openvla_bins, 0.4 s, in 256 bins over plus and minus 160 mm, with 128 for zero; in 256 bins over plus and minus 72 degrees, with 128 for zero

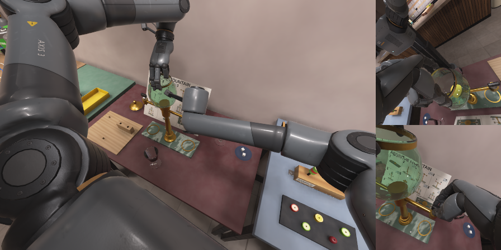R 1 -58 658, -28 49 82, 45 -69 57, 6, tips 17 34 124, 24 56 124, 6 57 125, -14 43 56. L -108 -181 597, 1 63 78, 18 -77 61, 83, tips 20 5 124, 28 -95 125, 6 -94 124, -13 -40 61. Camera 781, 0 -63 -78

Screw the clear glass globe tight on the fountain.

129 128 128 128 128 128 0 128 128 128 128 128 128 128 128 128 128 128 128 129 128 128 128 150 156 172 129 129 128 128 129 128 129 127 129 128 127 127
